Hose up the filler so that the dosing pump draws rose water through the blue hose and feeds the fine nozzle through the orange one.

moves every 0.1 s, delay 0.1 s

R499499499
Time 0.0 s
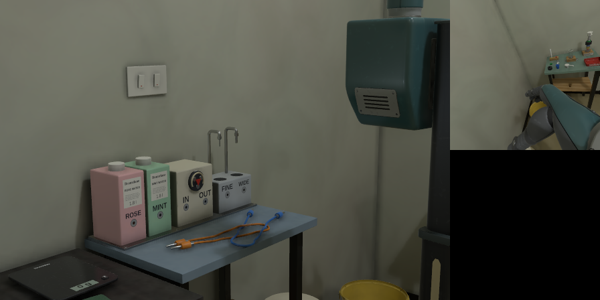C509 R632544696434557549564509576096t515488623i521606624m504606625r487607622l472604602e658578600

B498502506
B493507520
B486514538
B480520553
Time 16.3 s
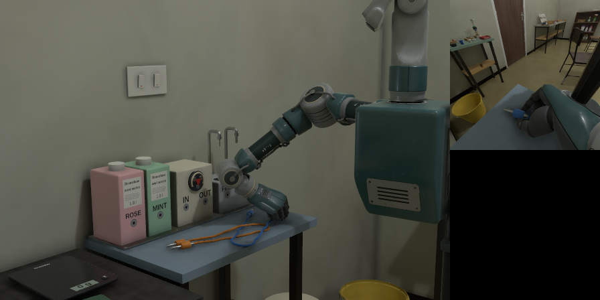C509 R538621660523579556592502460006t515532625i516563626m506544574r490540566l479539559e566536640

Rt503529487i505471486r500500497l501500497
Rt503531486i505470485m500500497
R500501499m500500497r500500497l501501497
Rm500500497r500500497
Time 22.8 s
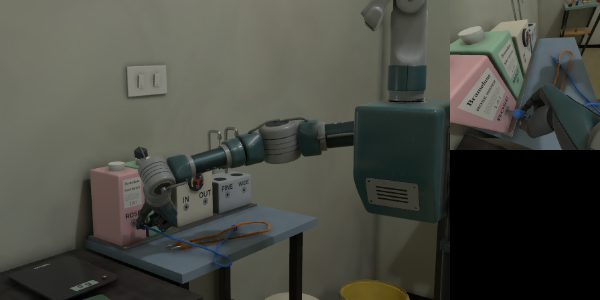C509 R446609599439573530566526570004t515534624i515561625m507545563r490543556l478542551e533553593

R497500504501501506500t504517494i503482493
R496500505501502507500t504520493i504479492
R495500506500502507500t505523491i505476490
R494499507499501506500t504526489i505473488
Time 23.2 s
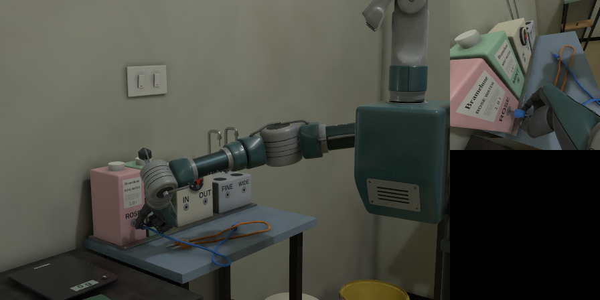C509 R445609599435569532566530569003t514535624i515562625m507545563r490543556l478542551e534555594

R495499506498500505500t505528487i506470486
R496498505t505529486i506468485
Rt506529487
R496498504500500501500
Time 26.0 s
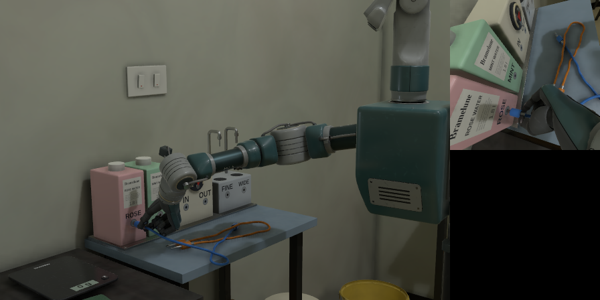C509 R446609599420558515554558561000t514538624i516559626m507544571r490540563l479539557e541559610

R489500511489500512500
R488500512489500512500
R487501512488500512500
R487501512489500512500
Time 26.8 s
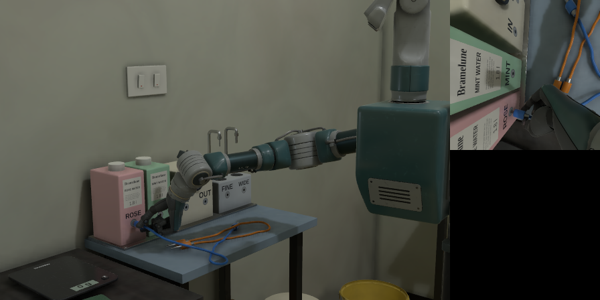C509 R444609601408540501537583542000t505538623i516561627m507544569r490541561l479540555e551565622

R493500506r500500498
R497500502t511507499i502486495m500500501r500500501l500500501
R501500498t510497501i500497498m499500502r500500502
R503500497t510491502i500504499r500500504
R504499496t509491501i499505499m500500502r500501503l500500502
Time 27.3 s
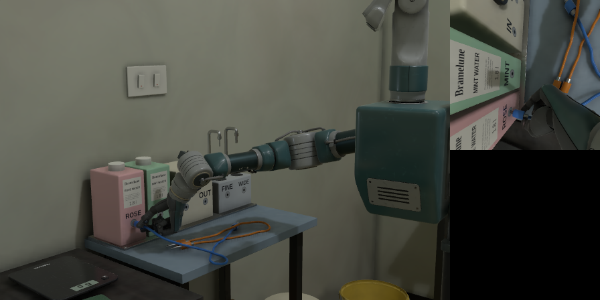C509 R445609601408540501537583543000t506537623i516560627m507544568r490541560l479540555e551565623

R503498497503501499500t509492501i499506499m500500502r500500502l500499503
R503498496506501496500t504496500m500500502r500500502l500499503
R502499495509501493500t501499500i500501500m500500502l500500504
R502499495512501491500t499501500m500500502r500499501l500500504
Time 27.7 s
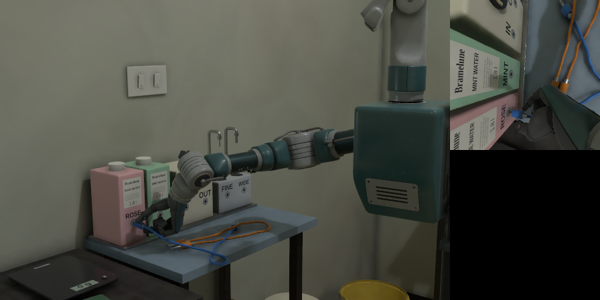C509 R446609600409542504539580546012t517527624i515566625m506544571r490541564l479539558e550564622

R502499496514502490500t498501500m500500502r500499501
R502499496515502490500i500499500m500500502
R502499496515501490500l501500501
R502499496513502491500l501500500
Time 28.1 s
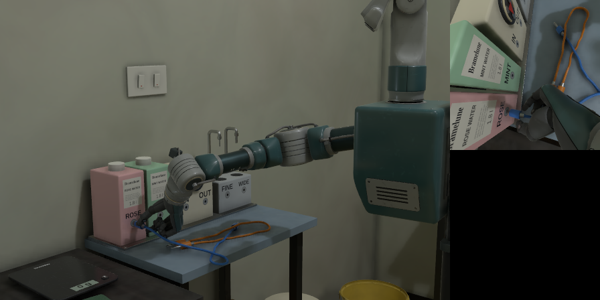C509 R447609599415551513549566557012t515528624i515566625m506544573r490540566l479539561e544560615

R502499497510502493500
R501499498506501496500
R501500499503500498500l500500499
hold
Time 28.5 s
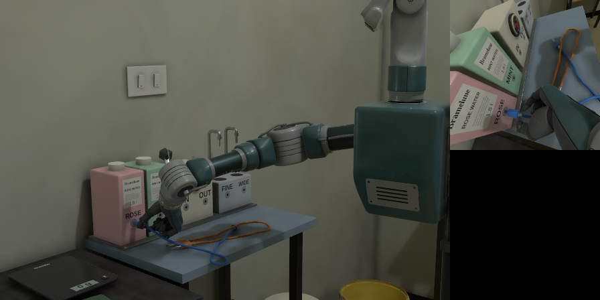C509 R448609598423558524557548567011t515528624i515566625m506544574r490540566l479539562e540558608

Rl500500498
R501499499
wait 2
R501500500
R501500501
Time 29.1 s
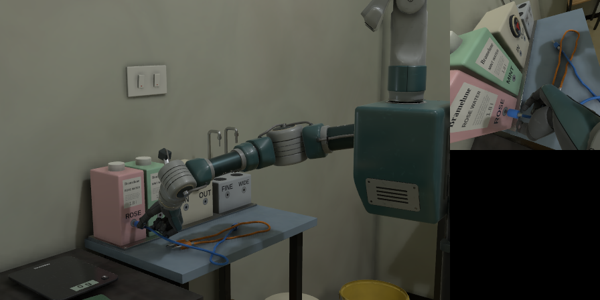C509 R448609598423559525557547567011t515528624i515566625m506544574r490540566l479539560e539558607

hold
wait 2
R500499498t500505500i500495500
R500498498
Ri500495500
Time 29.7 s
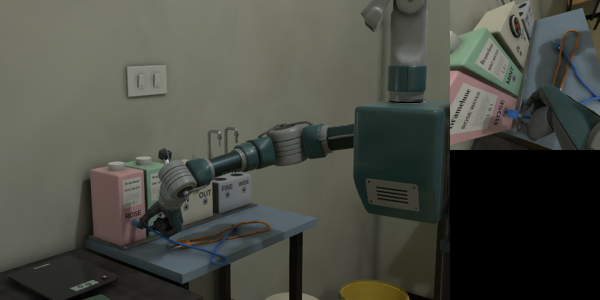C509 R448609598423559525557547567011t515528624i515565625m506544574r490540566l479539560e539558607

Rt500504500i501495500
Rt500504500i501495500
Rt500504500i501495500
Rt500504500i500495500
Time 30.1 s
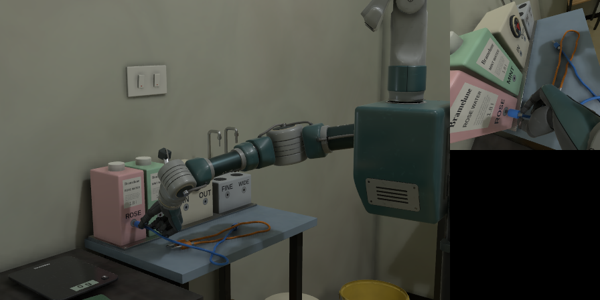C509 R448609598423559525557547567001t515534624i516558626m506544574r490540566l479539560e539558607

Rt500501499i500498499
R500499500t501513496i502486495m500500499r500500499l500500499
R498499501499500501500t503525490i505475489m500500497r500500497l500500497
R496498502497500503500t504532486i506469484
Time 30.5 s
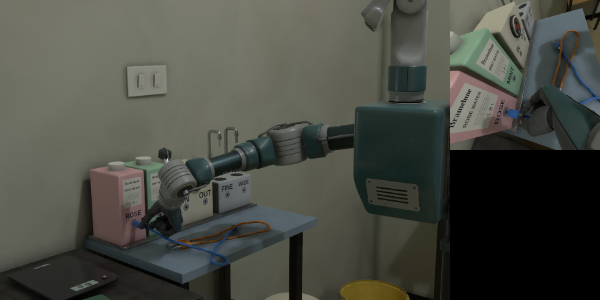C509 R448609598423559525557547567000t515536624i516556626m506544574r490540566l479539560e539558607

R494498504496500504500m500500497r500500497l501500497
R493499506495500504500m500500497r500500497l501501497
R492499507495500505500m500500497
R491499508495500506500m500500497r500500497l500500498
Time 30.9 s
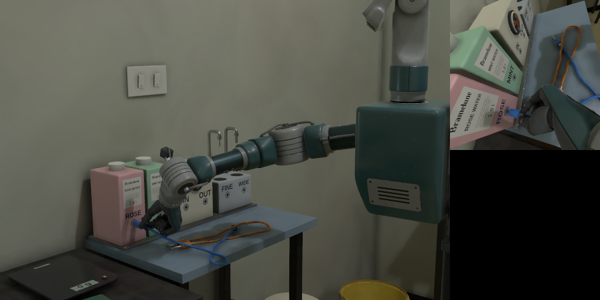C509 R447609598421557521556553564000t513538624i516556626m507544570r490540562l479539556e540558609

R489499510495500507500m500500497r500500497l500500498
R488499510494500507500
R487499511494500507500m500500497r500501498l500501498
R486500512494500508500
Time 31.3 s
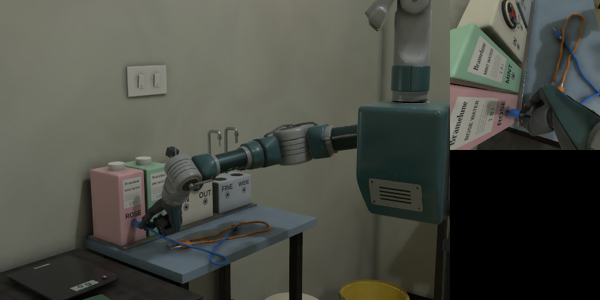C509 R447608599417553516551563559000t512539624i516557626m507544567r490540559l479540553e543560613

R485500513494500508500
R485500513495500508500m500501498r499501499l500501499
R484499512497500506500
R484499512
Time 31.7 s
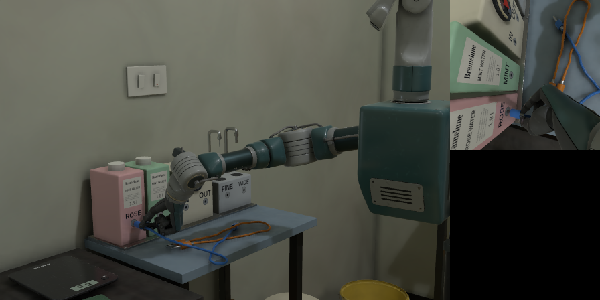C509 R447608599413548511547571552000t511539624i516557626m507544565r490541558l479541552e546562617

Rm500500499r500501499
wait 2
R486498511
R488498509
R490498509
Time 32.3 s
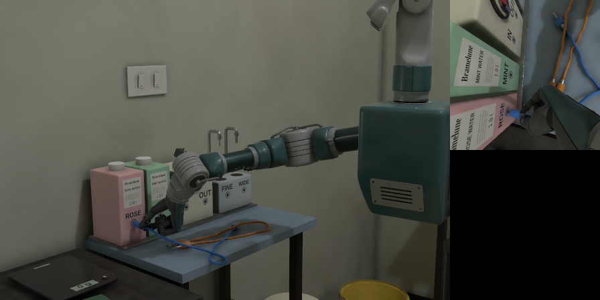C509 R447608599412547510545574550000t511539624i516557626m507545563r490542556l478542551e547562618

R491498508
R491498508
R491497509
hold
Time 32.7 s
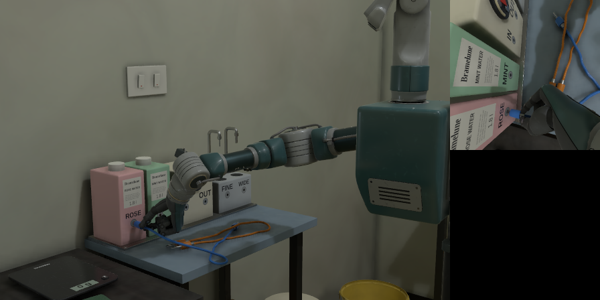C509 R447608599412546510544574551000t511539624i516557626m507545563r490542556l478542551e547562619

hold
R491497509
R492496510
hold
R493496510
R495496506
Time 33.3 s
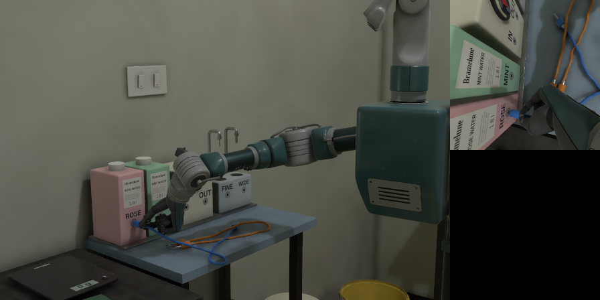C509 R446608600412546510544574551000t511539624i516556626m507545563r490542556l478542551e547562619

R497495506
hold
hold
R495497506
R494497506
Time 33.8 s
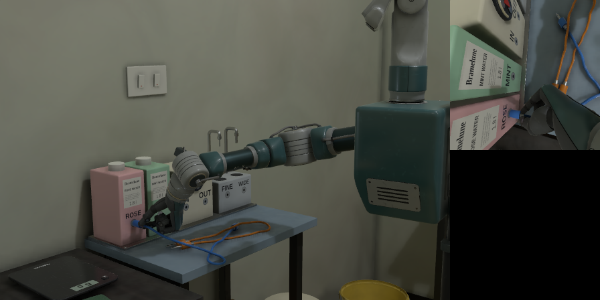C509 R446608601412546510544574551000t511539624i516556626m507545563r490542556l478542551e548562620

R493498507
R492498507
hold
hold
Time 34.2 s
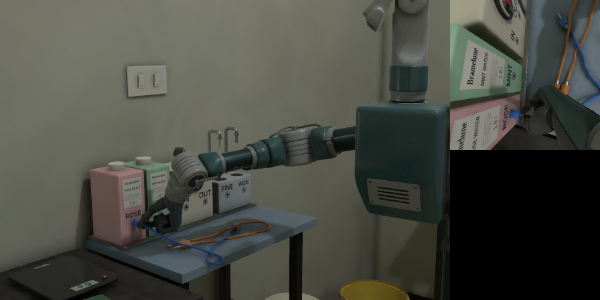C509 R445608601412546510544574551000t511539624i516556626m507545563r490542556l478542551e547562619

R496500502
R498502498
R500503497
R501502497
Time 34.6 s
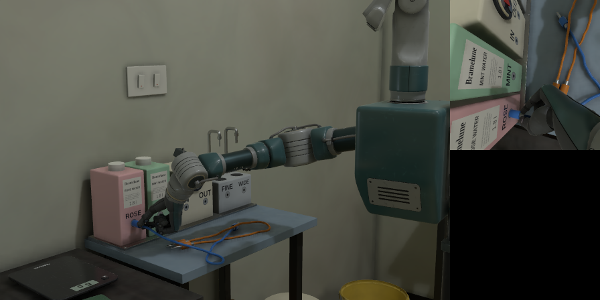C509 R446608601411545511544574551000t512538624i516556626m507545563r490542556l478542551e547562619

R501502497
Rr500501500
Rt505522490i504477489m500500502r500500501l500500501
Rt503506497i500494497m500499504r500499504l501498503
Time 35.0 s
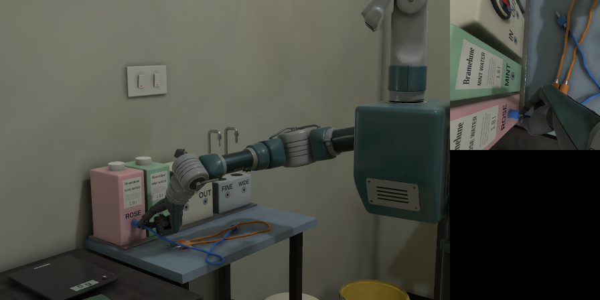C509 R446609601411545511544574551000t513538624i517555626m507545563r490542556l478542551e547562619

Rt503495500i499506500m500497508r500499506l501498507
Rt503494500i499508500m500499509r500499505
Ri499508500l500499506
Rr500500502
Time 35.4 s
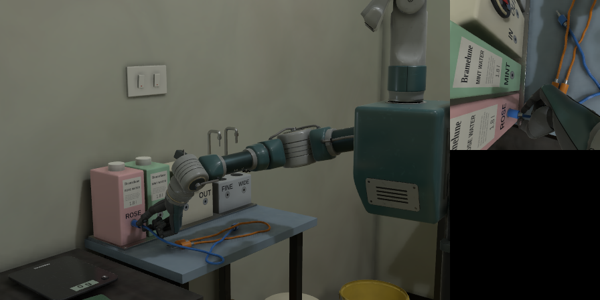C509 R446609600411545511544574551002t515534624i516559625m507543570r490541562l479539557e547562619

Rt500499500i500501500m499500502r500500502l500500504
Rr500500502
Rr500500502
R500499500t500501500r500499501
Rr500499501
Rl500500499
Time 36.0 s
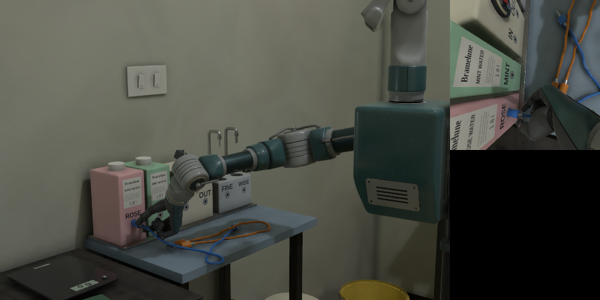C509 R446609600411545511544574551007t515531624i516563625m506543575r490541566l479539562e547562619

hold
hold
R506493500501499500500t499493500i499507500l500500499
R512486501501497499500t499491500i499509500l500500498
R518481503502494497500
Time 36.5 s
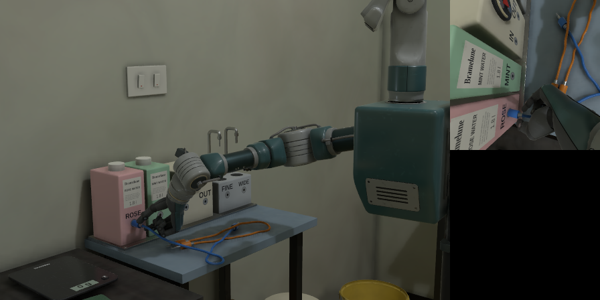C509 R447607600411545510543574552011t515529624i515565625m506543575r490540566l479539561e548562620

R521481504504490495500i500504500
R520484505506486494500
R517489505506485494500
R514493505507484494500
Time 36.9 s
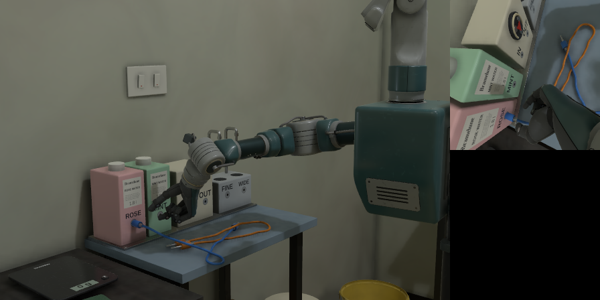C509 R455601602413550500539568562019t514523624i515571625m506543575r490540566l478539559e554556628

R513495504507484493500
R512496504507484494500
R511497504508485494500
R510497505508485495500
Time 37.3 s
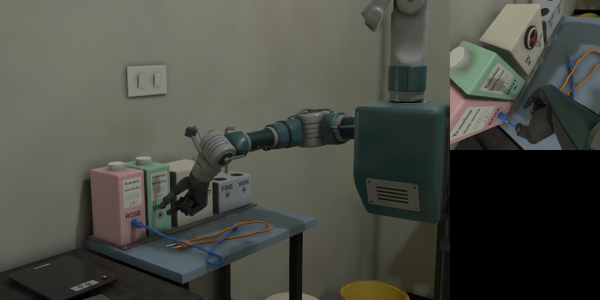C509 R461598604421559484527556578019t514523624i515571625m506543575r490540566l478539559e560552635

R510497504508484495500
R511498504509484495500
R511497504509485496500
R511498503509485497500
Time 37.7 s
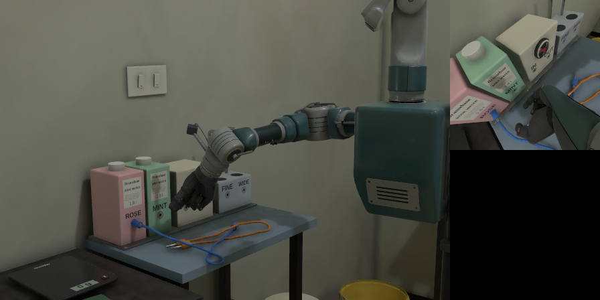C509 R466598606429566476513546588020t514523624i515571625m506543575r490540566l478539559e565548639

R510499504509484497500
R510499504509484497500
R510500503509485498500
R510502503510485499500
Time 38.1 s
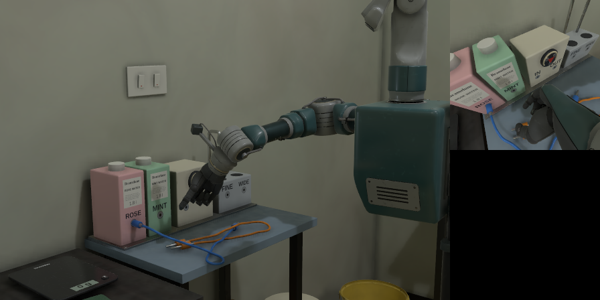C509 R471597608440574469490531594020t514523624i515571625m506543575r490540566l478539559e570545643

R509503502510484500500
R508504502509484500500
R508506502509485501500
R507510501509485502500
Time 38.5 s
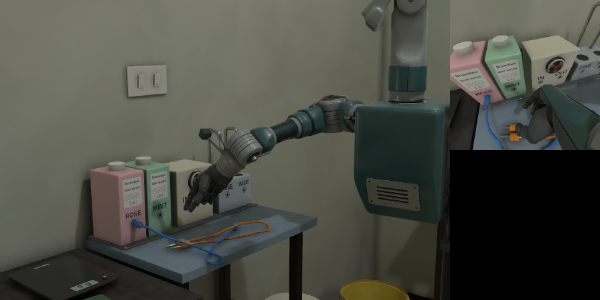C509 R475599609448578467468518593020t514523624i515571625m506543575r490540566l478539559e576543646

R505514501508484502500
R502520500507485503500
R500523499506487504500
R499520498504490504500
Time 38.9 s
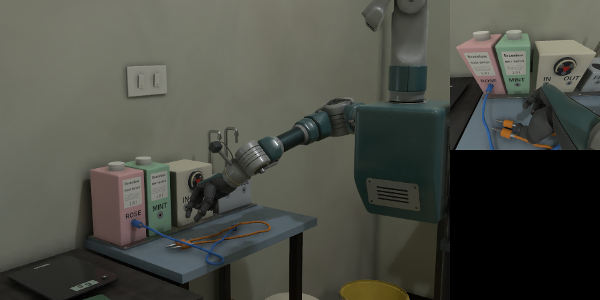C509 R477607610452580465447505585020t514523624i515571625m506543575r490540566l478539559e581545649

R498514499502494503500
R499508499501497501500
hold
hold
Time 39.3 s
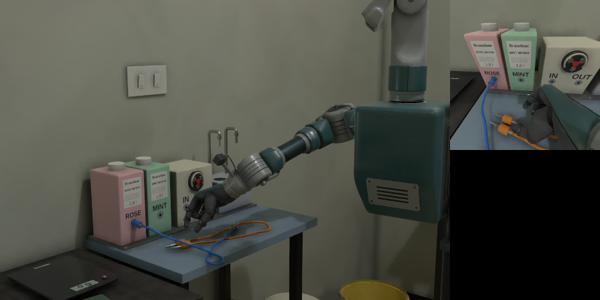C509 R476612610453580463440501580020t514523624i515571625m506543575r490540566l478539559e582550649

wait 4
R500499498
hold
hold
hold
R499507500t501502500i500498500
R498514502t501509499i501492499m500500498r500500498l500500499
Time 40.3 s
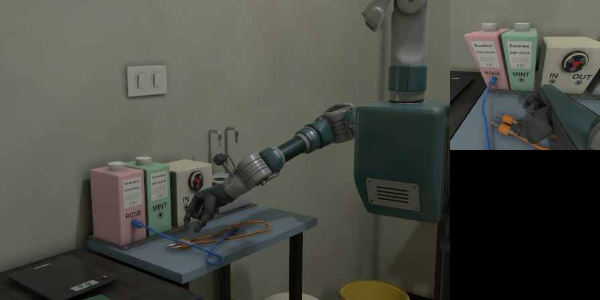C509 R476612609452580463440501580019t514523624i515571625m506543575r490540566l478539559e582550649

R496518500t501503500i500497500m500500499r499500500l501500500
R495517497t500498500i499501500r500500501
R497514493t500495501m500500501r500500501l500500501
R500508490
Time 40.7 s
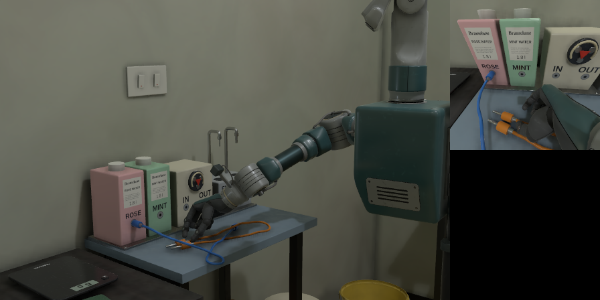C509 R475620609453580463440502580015t515525624i515569625m506543573r490540566l479539559e580555648

R504503489i500501500
R505502488500501500500
R498502491t499499500
R491502493
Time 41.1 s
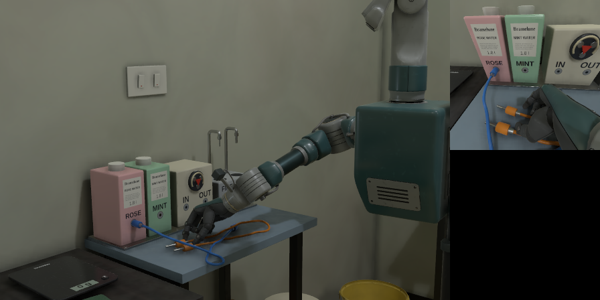C509 R475621606452580464441501581018t516524624i515571625m506543574r490540566l478539560e579557647

R488502494
R489502495
R493502497
Rt498499500
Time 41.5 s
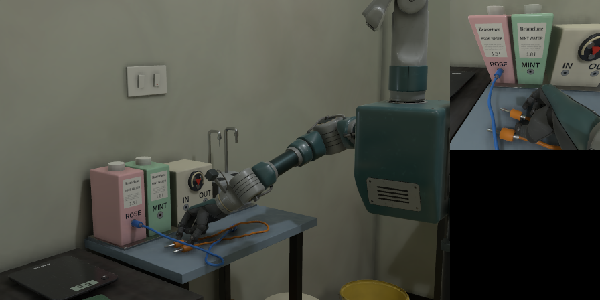C509 R471621604452580463441501580018t516523624i515570625m506543574r490540566l478539560e575557645

hold
Rt498502500i499499500
R500502498t499505500i499497500
hold
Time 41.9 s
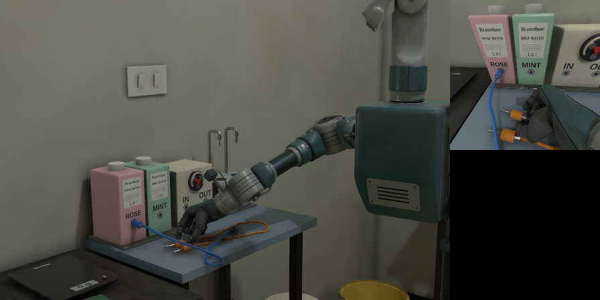C509 R471621604452580463441501580018t515523624i515570625m506543574r490540566l478539560e575557644

Rt500505500i500496500
Rt499505500i500495500
hold
Rt499504500i500495500
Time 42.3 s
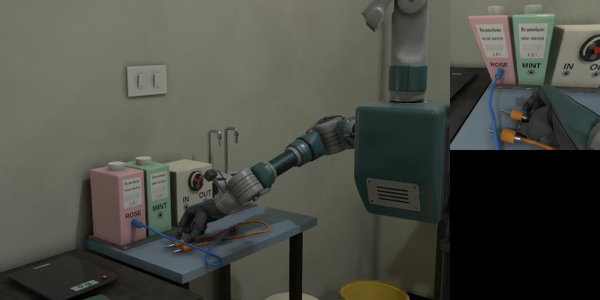C509 R470621604452580464441501581011t516529625i515567626m506543574r490540566l478539560e575558644

Rt499505500i500494500
Rt499505500
Rt499505500i500494500
Rt499501500
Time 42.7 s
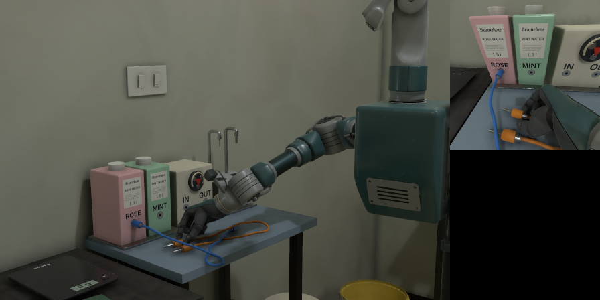C509 R470620604452580463441501581006t516532625i515563626m506543574r490540566l478539560e575558644

Rt500512496i502486496m500500499r500500499l501500499
Rt502524490i505476489m500500497r500500497l501500497
Rt503533484i506468483
Rt503532485i504469484m500500497r500500497
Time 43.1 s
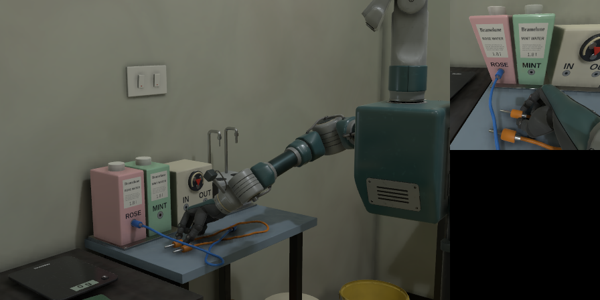C509 R470621604452580463441501581003t516533625i518561626m506543573r490540565l479539559e575558644

Rm500500497r500500497l501500497
Rt505531486m500500497
Rm500500497r500500497
Rm500500497r500500497l500500498
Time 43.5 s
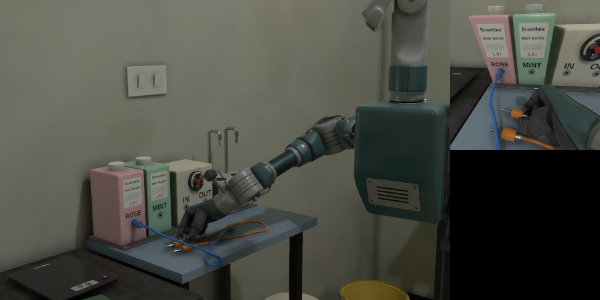C509 R470621604452580463441501580002t516534624i516560625m506543569r490540561l479539555e575558644

Rt503525490i504477490r500500498
Rt501509498i502492498m500500501r500500501l501500500
Rt500499500i499500500l500500501
Rt499498500i494501500
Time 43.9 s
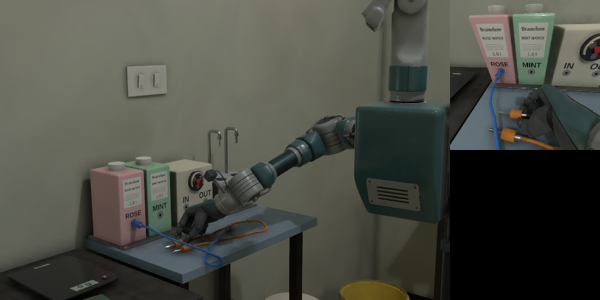C509 R470621604452580463441501581003t516534624i520561626m506543567r491539560l479539554e575558644

Rt499498500i497501499l500500501
Rt499498500i498501499
Rt500496499i499503499
Ri499504500
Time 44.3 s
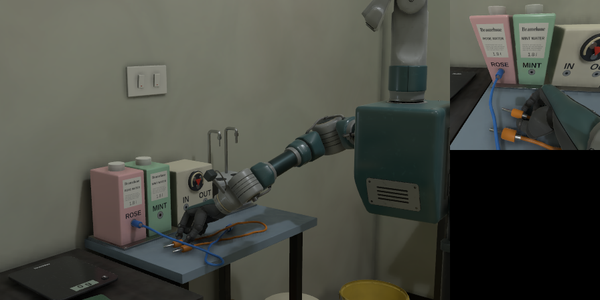C509 R470621604452580463441501580006t516532624i516563625m506543568r491540561l479539555e575558644

Rt499496500i499504500
Rt499497500
Rt499499501i499503501m500500506r499501505l500500505
R499502498t499506499i500496499m500500505r499501504l500500504
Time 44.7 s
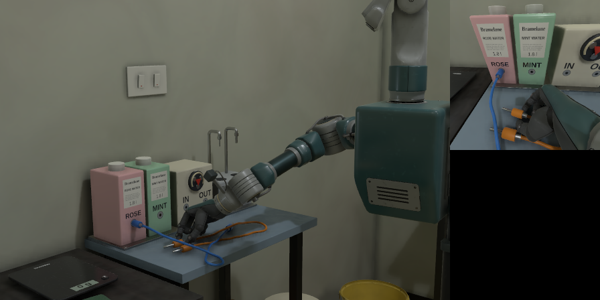C509 R470621603452580463441501580011t516528624i515564625m506543569r491540561l479539555e575558644

R497502497t500515496i502486496m500500501r500501501l500500501
R497502497t502526491i504476491m500500497r500500497l501500497
Rt502528488i505474488r500500497
Rm500500497r500500497l501501498
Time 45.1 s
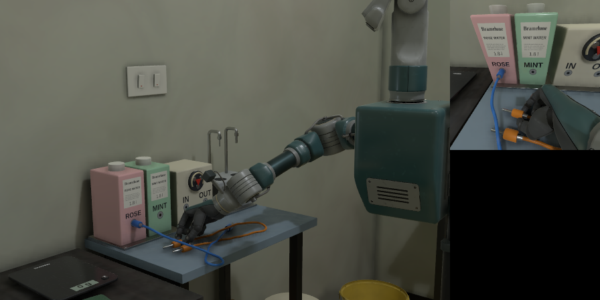C509 R470621603452580463441501581003t517533623i516560624m506543570r490540563l479539556e574558644

Ri505475489m500500497r500500497l500501498
Rm500500497l500500498
Rm500500497r500501497l500500498
Rt501521492i503480492r500500498
Rt500507498i501493498m500500501r500500501l500501500
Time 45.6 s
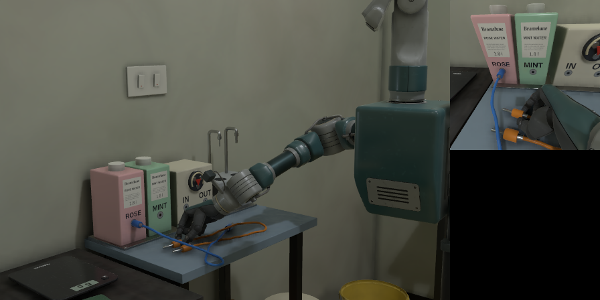C509 R470621603452580463441501581003t516534623i516560624m506543566r490541559l479540553e574558644

Rt500499500i500501500l500500501
Rt500499500i500501500
Rt500499500i500502500
Rt500499500i500502500
hold
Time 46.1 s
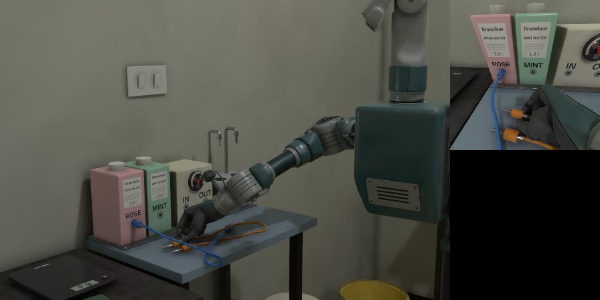C509 R469621603452580463441501581006t517531623i516562624m506543568r490540560l478540554e574558644

Rt500499500i500502500
hold
hold
R499500498t499498499
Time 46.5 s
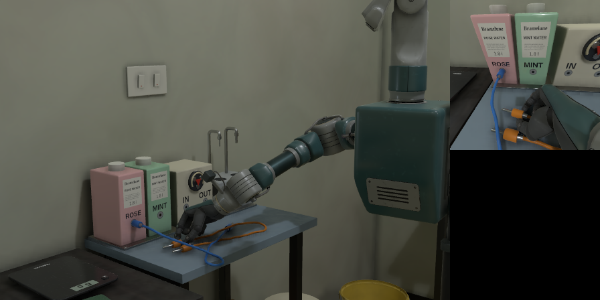C509 R469621603452580463441501581007t517531623i516563624m506543568r490540560l478540554e574558644

R498500497
R497500497
Rt500500501i499501500
R500500498t500501501
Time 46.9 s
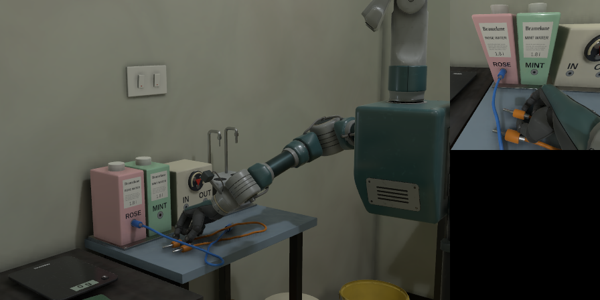C509 R469621603452580463441501581009t516529622i516563624m506543568r490540560l478540554e573558643

Rt499497502i499504502m500500507r500500506l500499506
Rt498501502i499501502
Rt499502501i500500501
Rt499504500i500497500
